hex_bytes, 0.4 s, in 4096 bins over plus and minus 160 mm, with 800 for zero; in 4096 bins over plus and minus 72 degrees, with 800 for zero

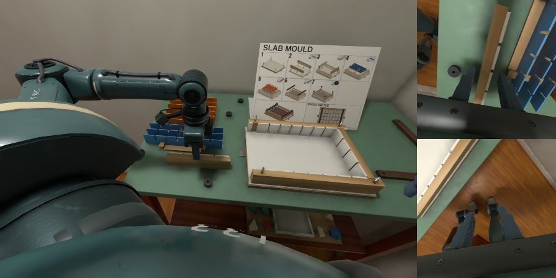R 368 274 131, 0 100 -1, 77 0 -64, 41. L -33 406 347, 0 100 0, 8 0 100, 38. Base. Head 40 46. Camera 485, 0 72 70, 100 0 0

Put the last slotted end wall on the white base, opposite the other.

800800800800800800A1B80280E9AE800800800A68800800800800800
